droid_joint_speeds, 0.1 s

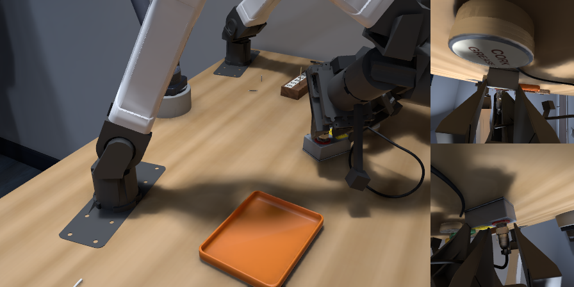R joints 22 24 98 69 42 -105, 330 -83 46, -41 64 -65, -85 -53 2, 35. L joints 34 44 72 70 37 -100, 358 -34 32, -50 -62 -61, 76 -65 4, 44. Camera 374 -735 409, -29 80 -52, 94 34 0

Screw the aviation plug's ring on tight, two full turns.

[0.00, 0.00, 0.00, -0.01, 0.00, 0.01, 0.90, 0.00, 0.00, 0.00, 0.00, 0.01, 0.00, 0.54]
